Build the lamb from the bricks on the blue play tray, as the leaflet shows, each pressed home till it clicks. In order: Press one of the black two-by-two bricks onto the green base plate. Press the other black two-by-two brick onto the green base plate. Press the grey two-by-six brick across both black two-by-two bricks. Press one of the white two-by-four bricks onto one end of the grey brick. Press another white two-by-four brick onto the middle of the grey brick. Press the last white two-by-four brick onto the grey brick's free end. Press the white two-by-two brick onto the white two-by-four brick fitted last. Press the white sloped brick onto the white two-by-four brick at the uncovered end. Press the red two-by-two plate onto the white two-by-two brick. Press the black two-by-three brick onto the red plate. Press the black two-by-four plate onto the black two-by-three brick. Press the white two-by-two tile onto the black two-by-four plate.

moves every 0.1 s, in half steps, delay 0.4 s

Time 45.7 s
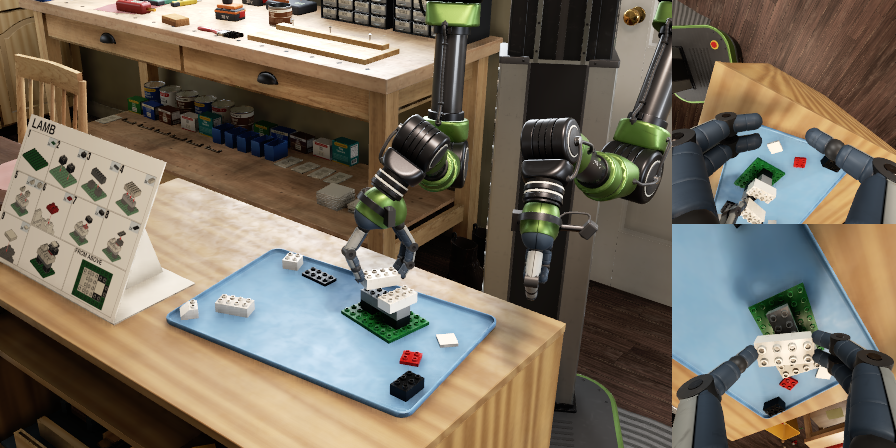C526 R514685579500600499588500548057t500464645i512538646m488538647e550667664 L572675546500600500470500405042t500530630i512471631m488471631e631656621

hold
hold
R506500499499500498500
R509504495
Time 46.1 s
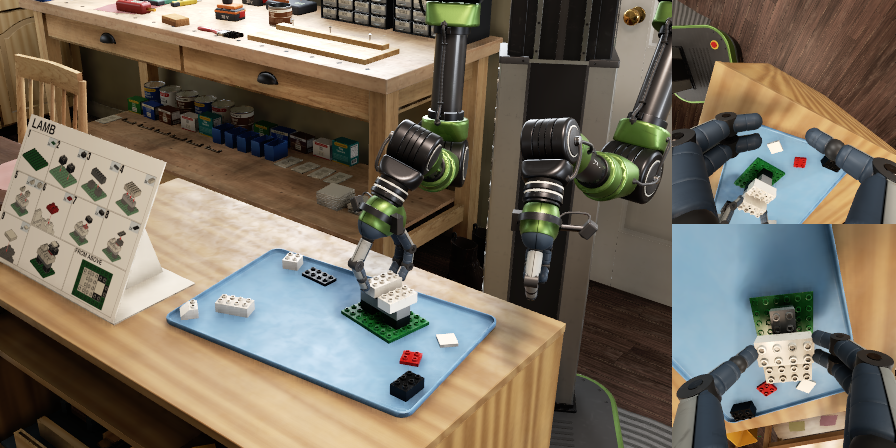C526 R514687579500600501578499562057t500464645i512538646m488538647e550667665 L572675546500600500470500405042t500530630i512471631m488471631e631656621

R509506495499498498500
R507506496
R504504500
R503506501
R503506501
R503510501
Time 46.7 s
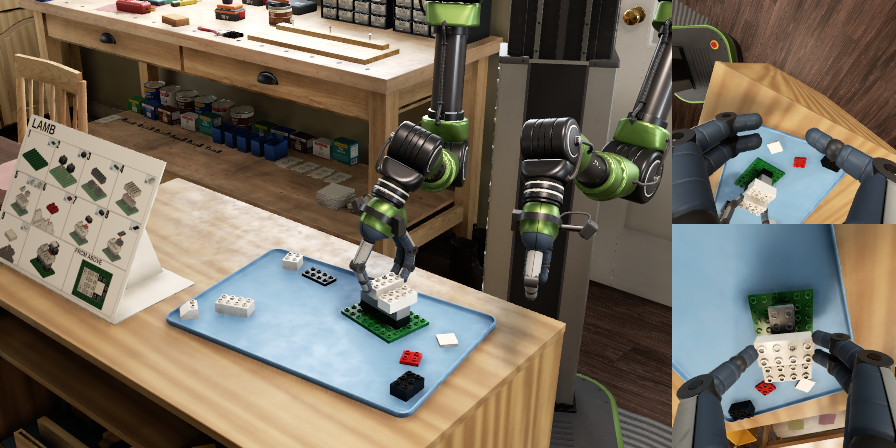C526 R515688578501600501578498563057t500464645i512538646m488538647e550667665 L572675546500600500470500405042t500530630i512471631m488471631e631656621

R504512503
R503516505
R504520507
R504526507
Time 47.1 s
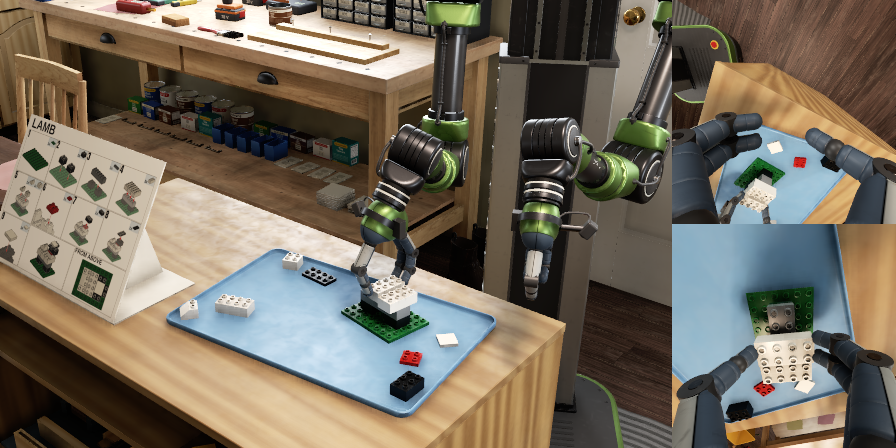C526 R515690578501600501578499563057t500464645i512538646m488538647e550667666 L572675546500600500470500405042t500530630i512471631m488471631e631656621

R504524507
hold
hold
hold
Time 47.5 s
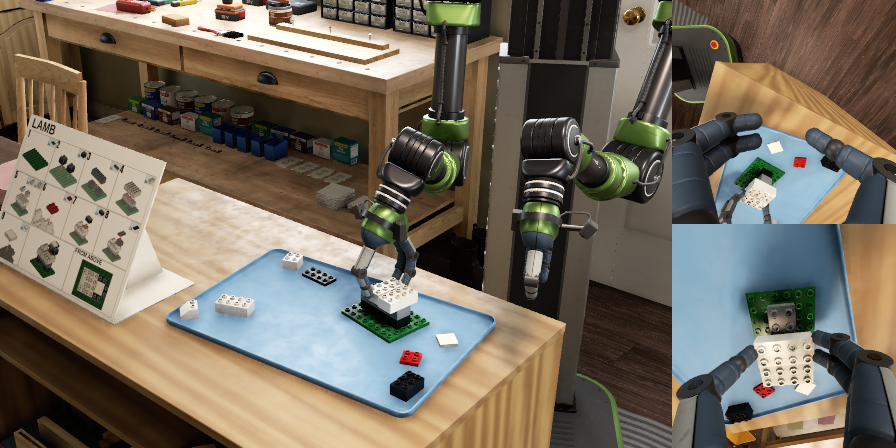C526 R515691578501600500578499563057t500463645i512538646m488538646e551667667 L572675547500600500470500405042t500530630i512471631m488471631e631656621

R503510505502500499500t500515498i500488499m500488499
R502500504500500500500t500500501i500500501m500500501
R502498504t500499500i500501500m500501500
R501496502t500498500i500503500m500503500
R501476502t500497500i500503500m500503500
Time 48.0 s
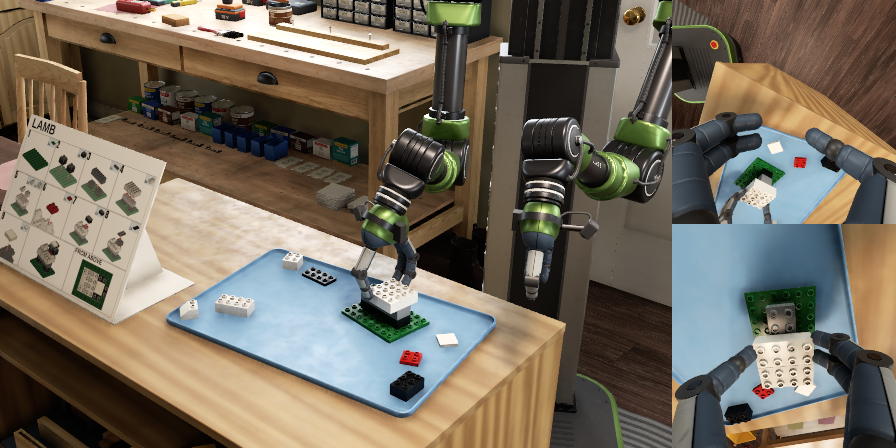C526 R516691579501600500578499563057t500462644i512537646m488537646e551667667 L572675547500600500470500405042t500530630i512471631m488471631e631656621

R493452504500502500500t500494500i500506500m500506500
R452440508500518500500t500494500
R406448514500534500500t500497500i500503500m500503500
R366466517500550500500t500497501i500503500m500503500
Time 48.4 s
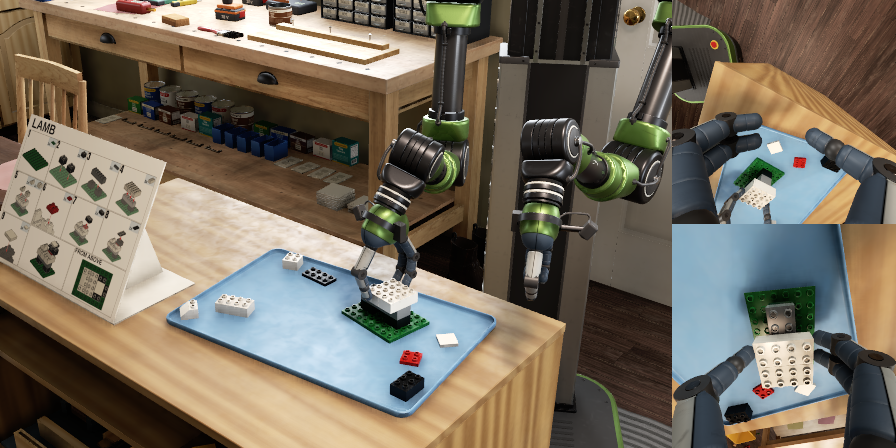C526 R516689578501600500578499563064t500459645i512540646m488540647e551667667 L572675546500600500470500405042t500530630i512471631m488471631e631656621

R349486519502556499500
R343502520503560501500
R341512521501562502500
R341520521501564502500
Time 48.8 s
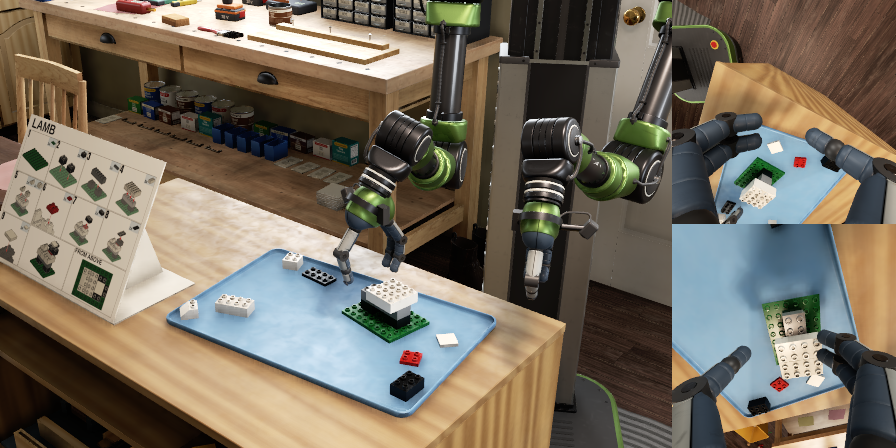C526 R503682580502600499587499550073t500454645i512544646m488544647e547666660 L572675546500600500470500405042t500530630i512471631m488471631e631656621

R343528520501566502500
R348538520502570504500
R358548519502570504500
R395550515502560504500
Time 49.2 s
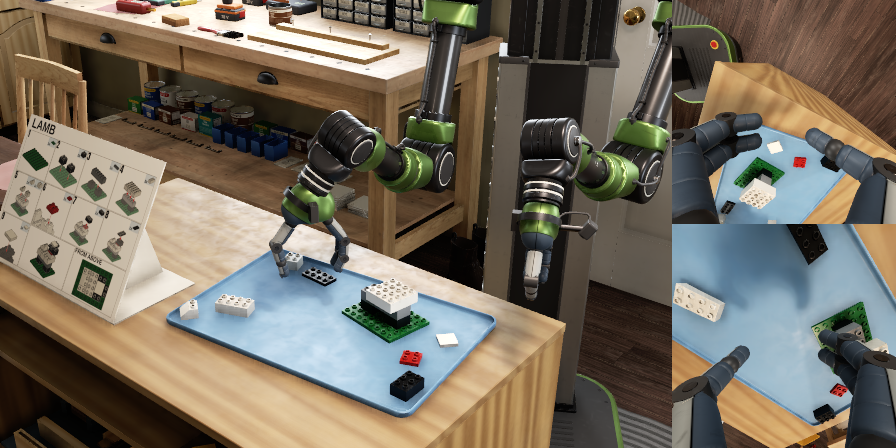C526 R473684583502600500599498513076t500452646i512546646m488546647e537663651 L572675546500600500470500405042t500530630i512471631m488471631e631656621

R433544511502546504500
R469528505500528504500
hold
hold
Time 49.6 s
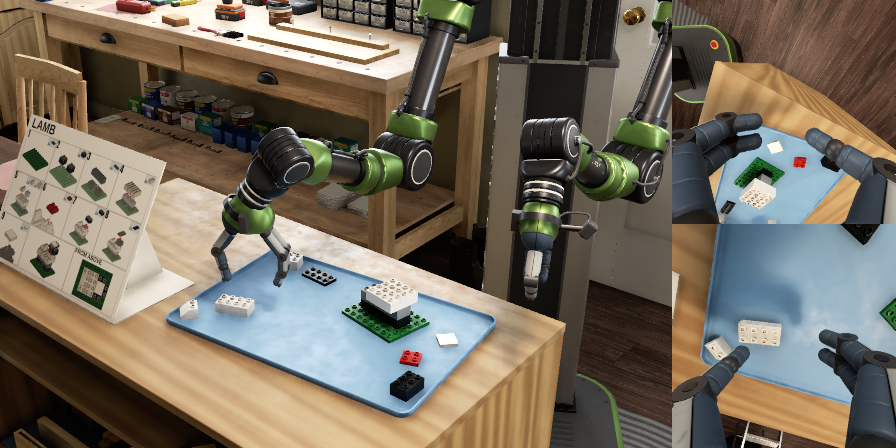C526 R451692586502600500597498475076t500452646i512546646m488546647e525658644 L572675546500600500470500405042t500530630i512471631m488471631e631656621

R503500501
R503500501500500500500
hold
R503506501
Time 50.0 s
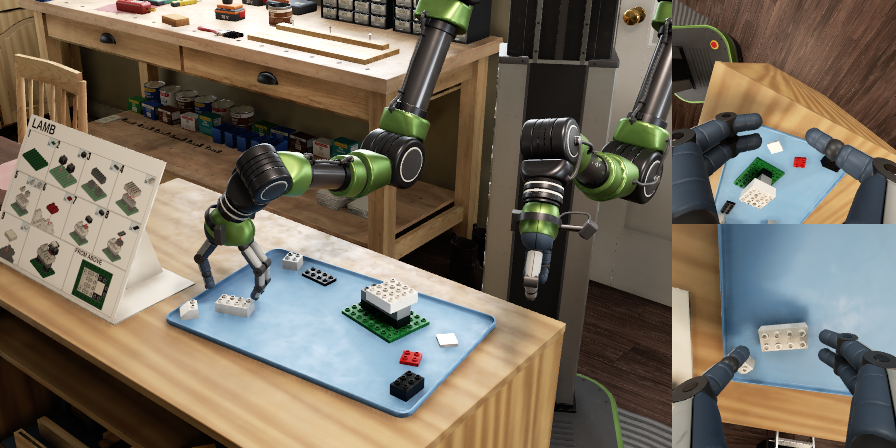C526 R449694586500600500594500467076t500452646i512546646m488546647e523656643 L572675546500600500470500405042t500530630i512471631m488471631e631656621

R503522501
R503534501t500504500i500495500m500495500
R504538503
R503530501t500504500i500495500m500495500
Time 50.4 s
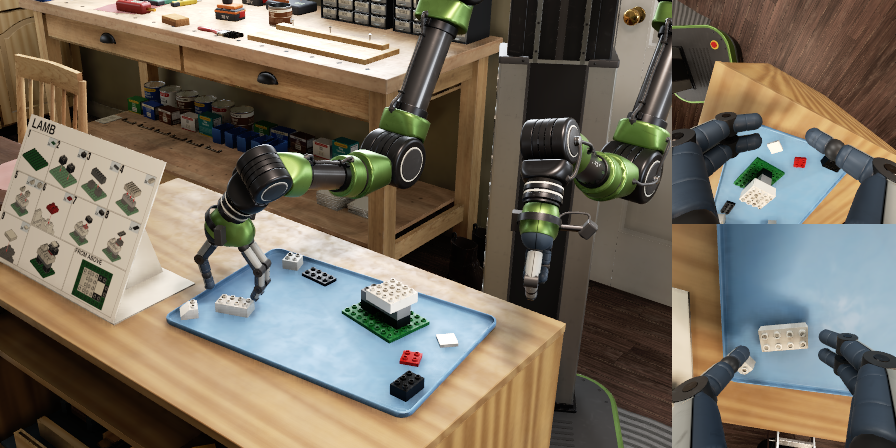C526 R449695586500600500594500467076t500452646i512546646m488546647e523656643 L572675546500600500470500405042t500530630i512471631m488471631e631656621

R504518503t500505500i500495500m500495500
Rt500505500
hold
R503494501t500511498i500491499m500491499
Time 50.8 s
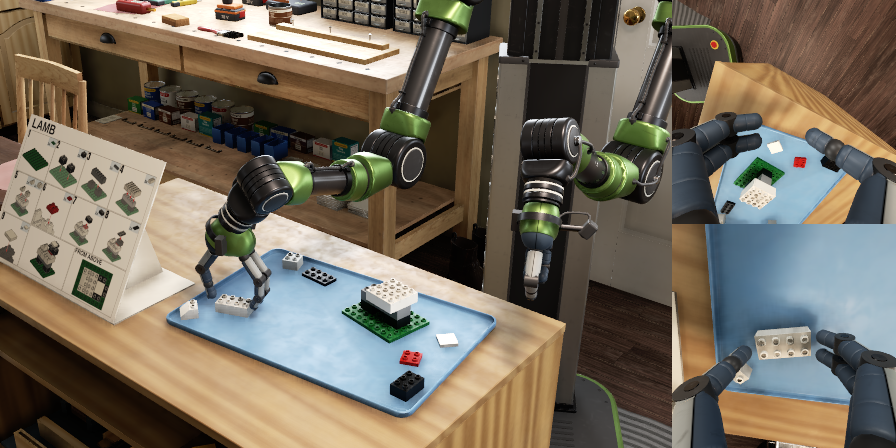C526 R449701586500600500594500467069t500456646i512542646m488542647e523657643 L572675546500600500470500405042t500530630i512471631m488471631e631656621

R503486501t500521495i500483497m500483497
R504472500t500529492i500477495m500477495
R508456502500498500500
R532442501500488500500t500528493i500475495m500475495
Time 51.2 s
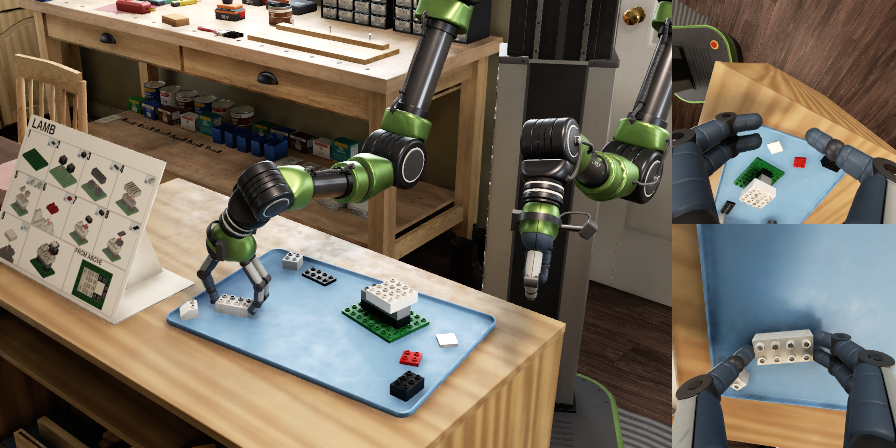C526 R449702586500600500594500467060t500461646i512538646m488538647e524657643 L572675546500600500470500405042t500530630i512471631m488471631e631656621

R568432500500474500500
R605434501500460500500
R629442499500450500500
R639456501502444499500
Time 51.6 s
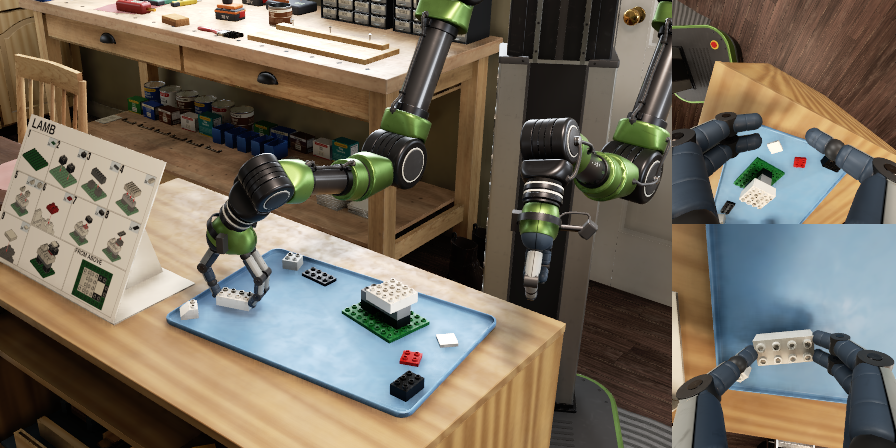C526 R451695586500600500595500470057t500463645i512537646m488537646e524657643 L572675546500600500470500405042t500530630i512471631m488471631e631656621

R643468501501440497500
R645478500501438497500
R645488500501436497500
R645496500499432498500
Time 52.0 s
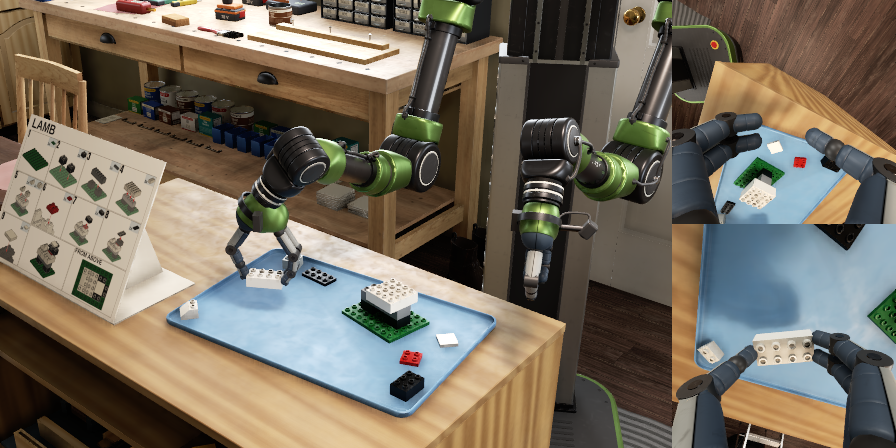C526 R472686586500600500600500498057t500463645i512537646m488537646e534662650 L572675547500600500470500405042t500530630i512471631m488471631e631656621

R640504500499428498500
R621512501499434498500
R587520501501446497500
R550520500501462497500
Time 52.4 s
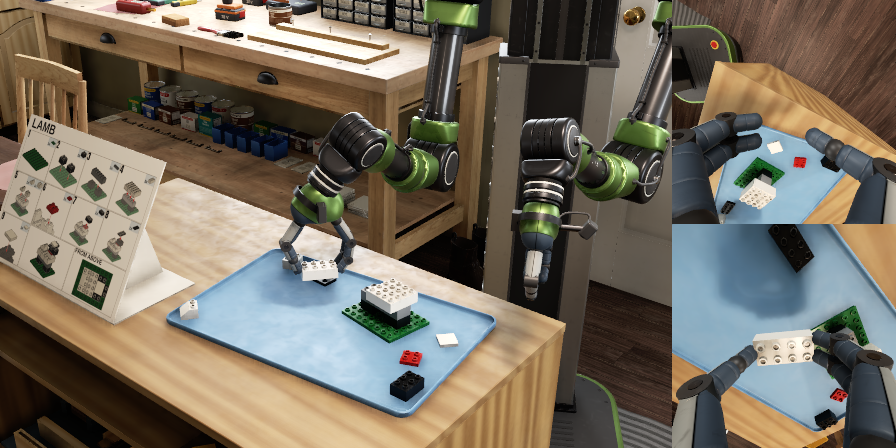C526 R493684585500600501595499530057t500463645i512537646m488537646e545666659 L572675546500600500470500405042t500530630i512471631m488471631e631656621

hold
R507504501499492498500
R503500501
hold
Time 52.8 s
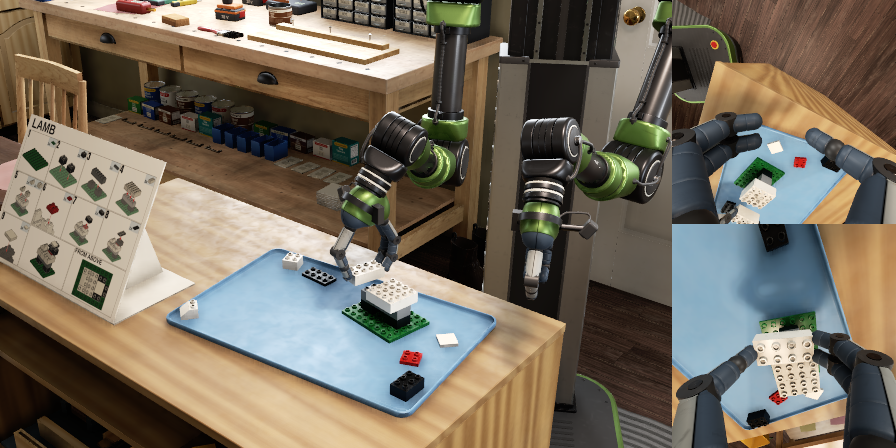C526 R509686586501600501580499560057t500463645i512537646m488537646e550667668 L572675547500600500470500405042t500530630i512471631m488471631e631656621

hold
R505502497
R508506494
R510508493
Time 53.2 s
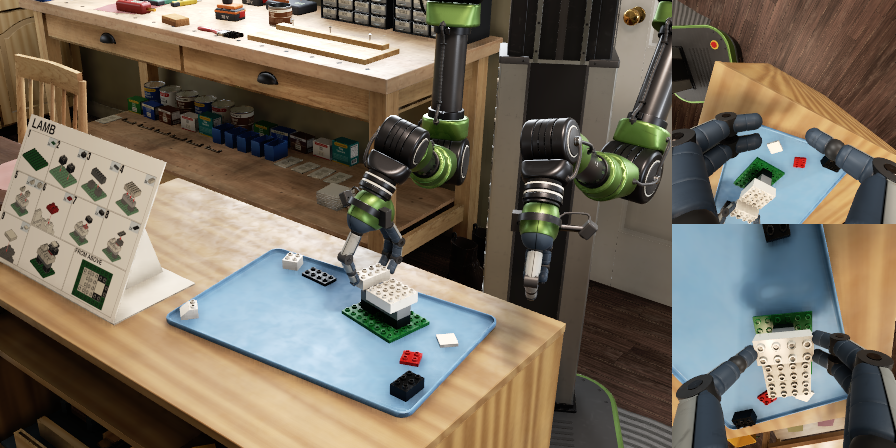C526 R510687585501600501578498562057t500463645i512537646m488537646e551667669 L572675546500600500470500405042t500530630i512471631m488471631e631656621

R507506496
R506506499
R503506501
R503508501
R501510502
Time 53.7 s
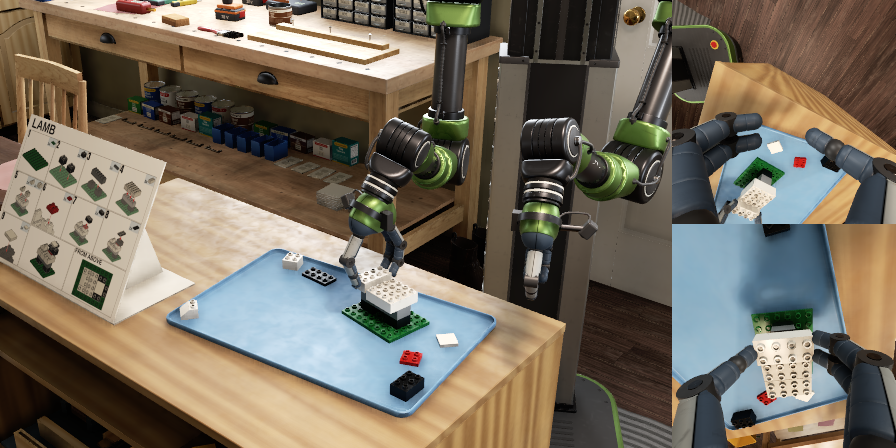C526 R511688584501600501578498562057t500463645i512537646m488537646e551667669 L572675546500600500470500405042t500530630i512471631m488471631e631656621

R502512504
R503516505
R504522507
R505526509
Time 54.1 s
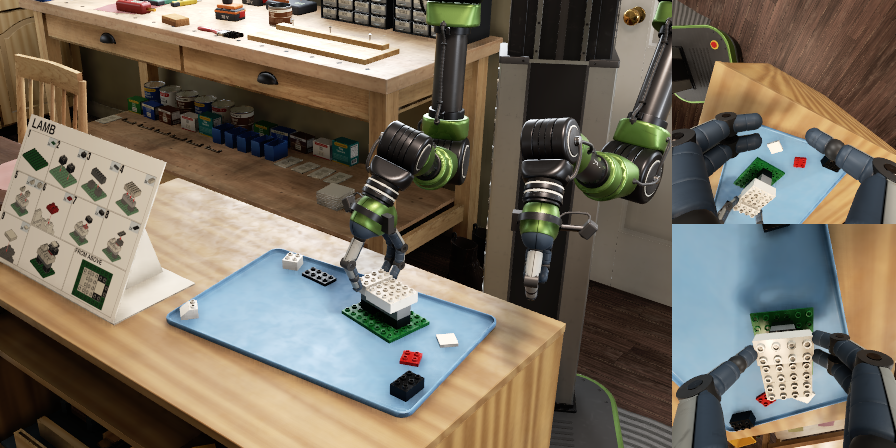C526 R511690584501600501578498562057t500463645i512537646m488537646e551667669 L572675546500600500470500405042t500530630i512471631m488471631e631656621

R504524507
R504522507
hold
hold
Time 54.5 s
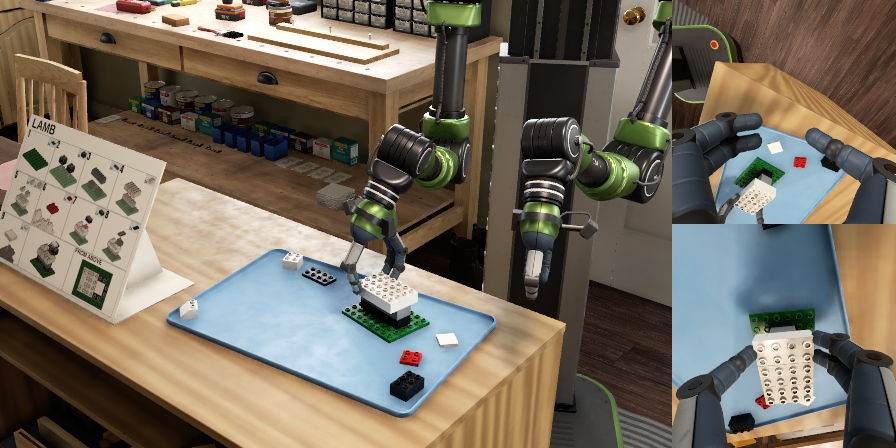C526 R511691584501600500578499562057t500463645i512537646m488537646e551667671 L572675547500600500470500405042t500530630i512471631m488471631e631656621

R502510504500500500500t500515498i500488499m500488499
R504502503t500500501i500500501m500500501
R501500502t500499500i500501500m500501500
R501496502t500498500i500503500m500503500
R501478502t500497500i500503500m500503500
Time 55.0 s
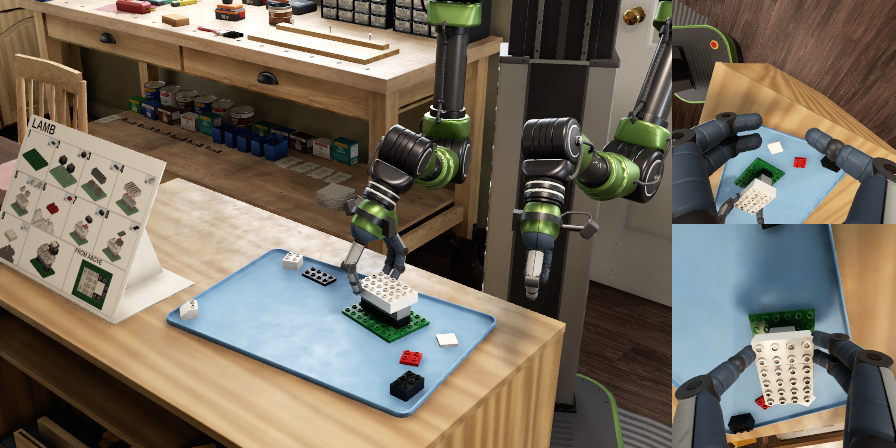C526 R511691584501600500578499562057t500462645i512536646m488536646e551667671 L572675547500600500470500405042t500530630i512471631m488471631e631656621

R498456508498504501500t500494500i500507500m500507500
R475446534498518501500t500494500i500506500
R448450564500534500500t500505500i500495500m500495500
R425468590500548500500t500513500i500488500m500488500
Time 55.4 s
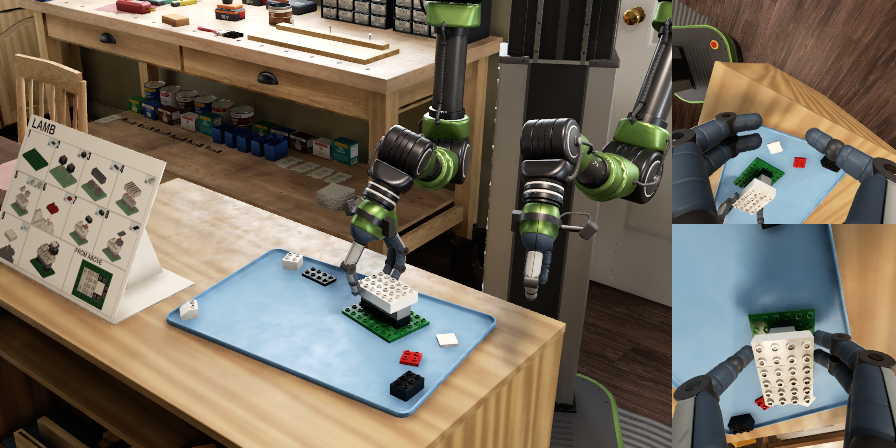C526 R511690584501600500578499562064t500458645i512540646m488540646e551668671 L572675546500600500470500405042t500530630i512471631m488471631e631656621

R414486603500556500500
R412502606501560502500t500503500i500497500m500498500
R411512609503564501500t500512498i500491499m500491499
R413520608503566501500t500503500i500498500m500498500
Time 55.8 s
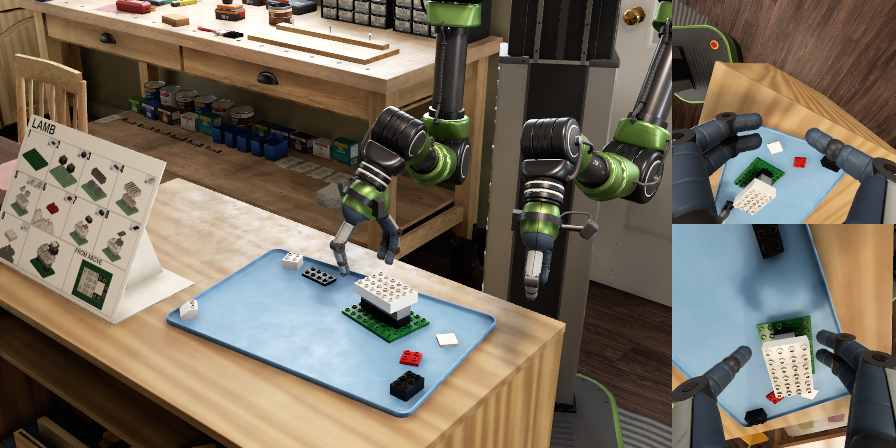C526 R502683594501600499589499546056t500463645i512536646m488536647e551668671 L572675546500600500470500405042t500530630i512471631m488471631e631656621

R412528606503568501500t500513497i500490498m500489498
R414538603501570502500t500498501i500500501m500500501
R421546594501570502500t500497501i500501501
R441546572501560502500
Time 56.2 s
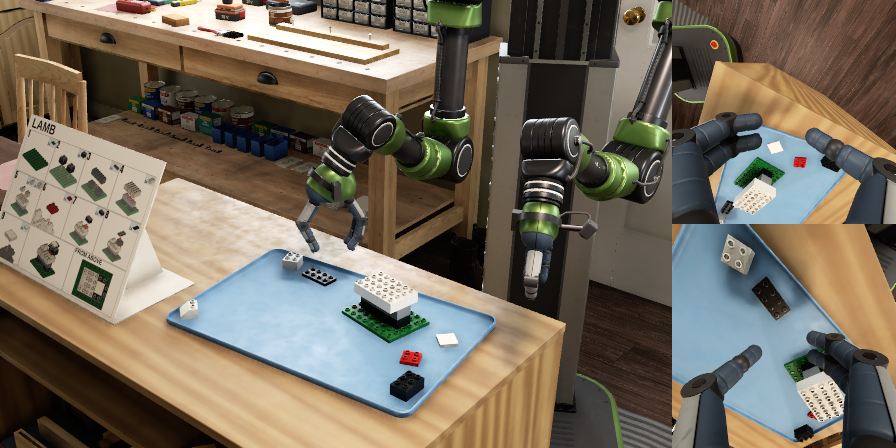C526 R487685612501600499599499512041t500471644i512530646m488530646e552668674 L572675547500600500470500405042t500530630i512471631m488471631e631656621

R464540547501546502500m500502500
R483526523
R494512510501512502500
R500504504501504502500
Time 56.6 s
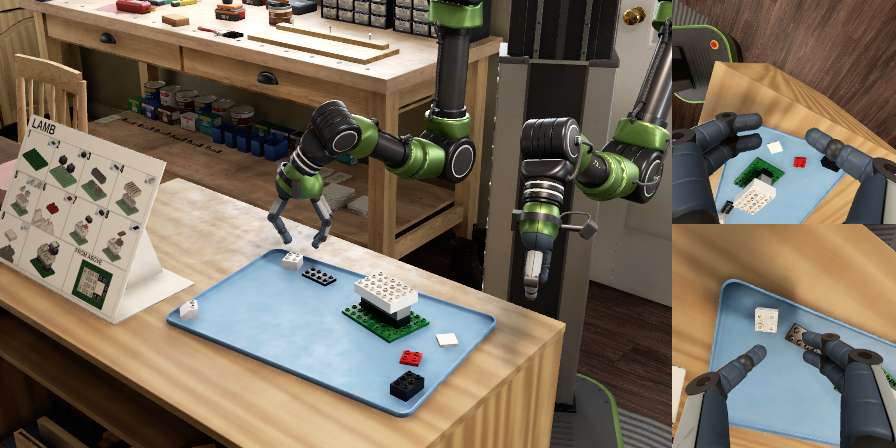C526 R475692626501600499597499474042t500470645i512529647m488529647e552668675 L572675547500600500470500405042t500530630i512471631m488471631e631656621

hold
hold
hold
R503514501
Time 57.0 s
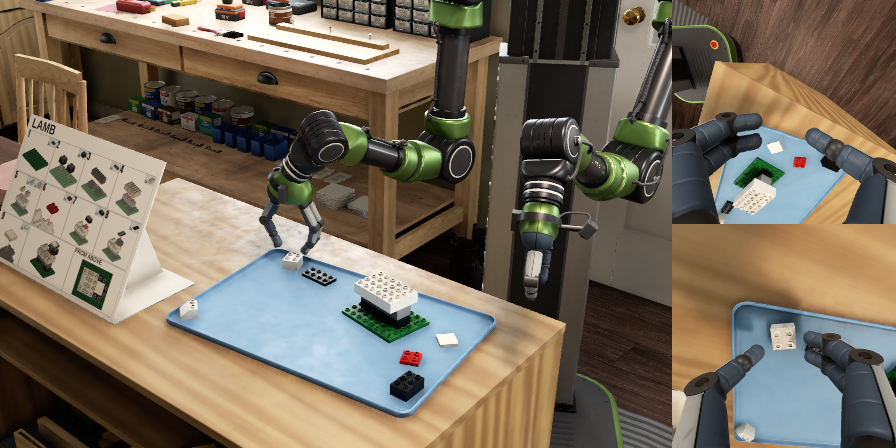C526 R473695628500600499594499466043t500469645i512530647m488530647e552668675 L572675546500600500470500405042t500530630i512471631m488471631e631656621

R503528501503500501500t500504500i500496500m500496500
R503538501i500495500m500495500
R503534501t500504500i500495500m500495500
R503524501t500504500i500495500m500495500
Ri500498500m500498500
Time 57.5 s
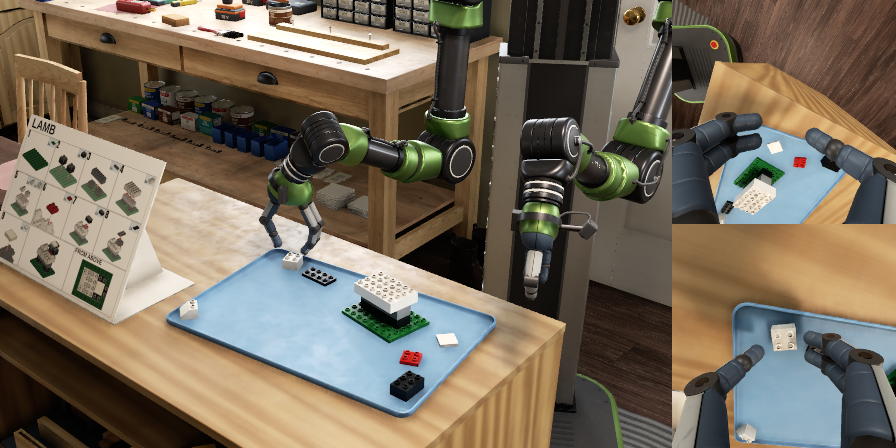C526 R473696628500600500594500466043t500469645i512530647m488530647e553668675 L572675546500600500470500405042t500530630i512471631m488471631e631656621

Rt500511497i500491498m500491498
Rt500504500i500495500m500495500
R501492502t500499500i500499500m500499500
R503482501t500509497i500492498m500492498
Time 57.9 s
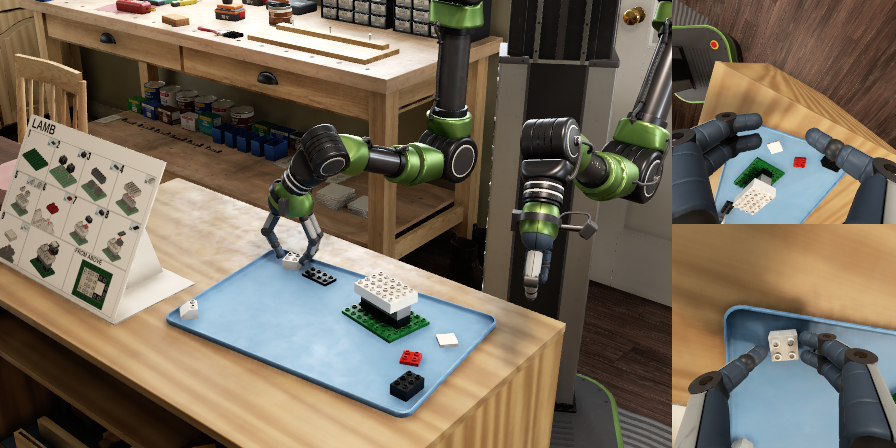C526 R473701628500600501594500466032t500475645i512524647m488524647e554668676 L572675546500600500470500405042t500530630i512471631m488471631e631656621

R504464498t500521491i500485494m500485494
R510448493500496500500t500527488i500480492m500480492
R529430469500482500500t500525489i500480492
R551422443501468497500i500479492m500480492
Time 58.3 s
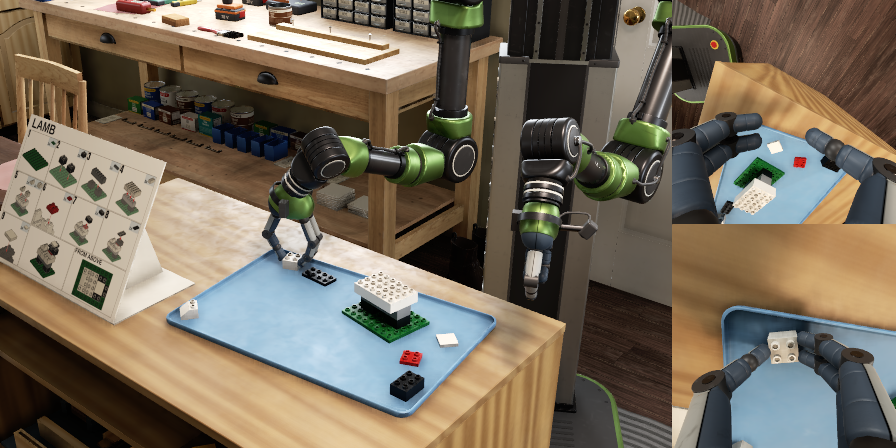C526 R473701628500600501594500466028t500476645i512522647m488522647e553668676 L572675546500600500470500405042t500530630i512471631m488471631e631656621

R570426419501456497500
R582438407501448497500
R588452401501442497500
R590464397500438496500
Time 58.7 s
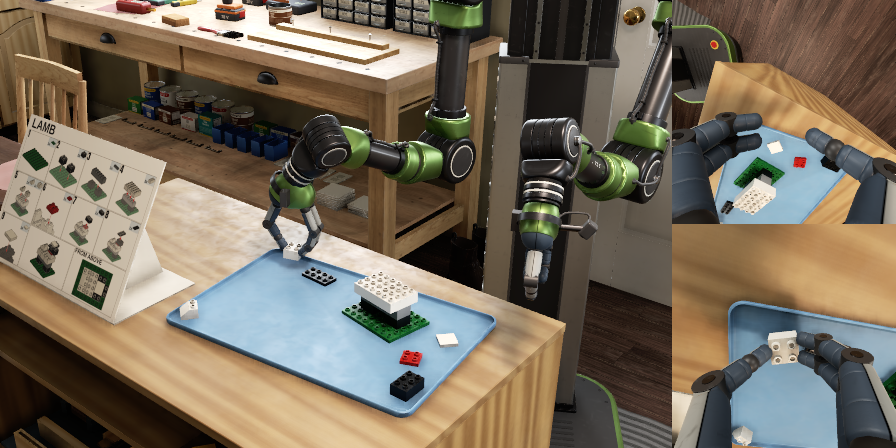C526 R476693625500600501596500471025t500479644i512521646m488521646e552668674 L572675546500600500470500405042t500530630i512471631m488471631e631656621

R592474396500436496500
R592482396500432496500
R590492397499428494500
R584502403499426494500
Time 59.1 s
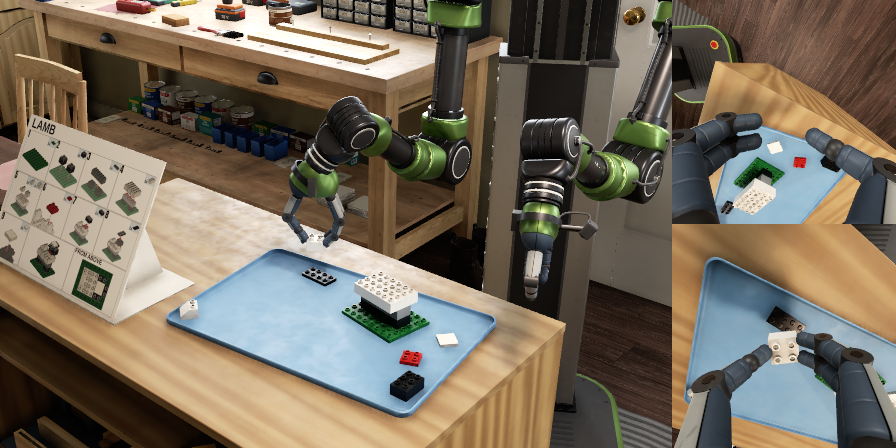C526 R489683610501600502600499501025t500479644i512521646m488521646e550667670 L572675546500600500470500405042t500530630i512471631m488471631e631656621

R567512426499436494500
R544516451498452496500
R522514477498472496500
hold
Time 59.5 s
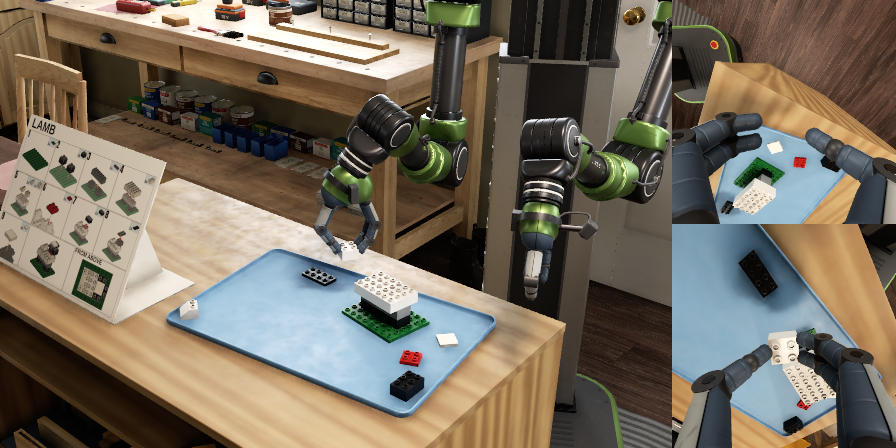C526 R504680592502600503592497539025t500479644i512521646m488521646e549667665 L572675546500600500470500405042t500530630i512471631m488471631e631656621

hold
hold
R503498501
hold
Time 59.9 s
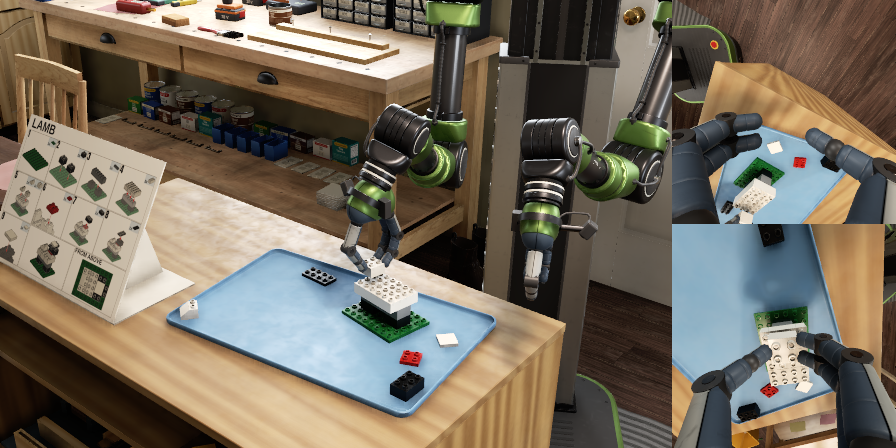C526 R511682584503600504579495562025t500479644i512521646m488521646e549667664 L572675546500600500470500405042t500530630i512471631m488471631e631656621

R504500503
R504504503499500503500
R505508504500500504500
R504508503
R502508504
